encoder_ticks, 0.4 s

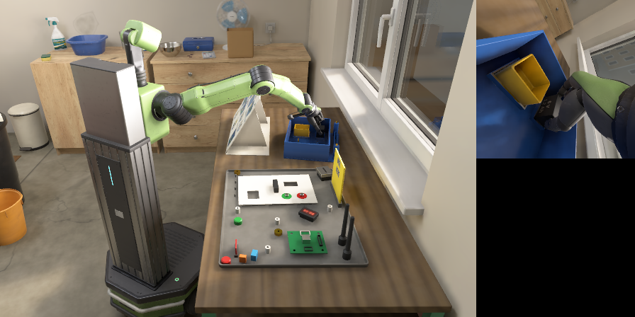R joints -46 124 75 7 91, 592 -569 46, 23 -44 -87, 93 37 6, 33, tips 14 13 125, 14 77 125, 6 45 62, -10 44 56. Torso joints 495. Base. Camera -998 -1108 825, 74 46 -49, 52 -85 -2
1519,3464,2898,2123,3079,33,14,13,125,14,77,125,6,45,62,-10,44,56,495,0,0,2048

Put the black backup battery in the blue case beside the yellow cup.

1528,3458,2901,2123,3076,18,14,31,122,18,60,122,6,45,62,-10,44,56,495,0,0,2048
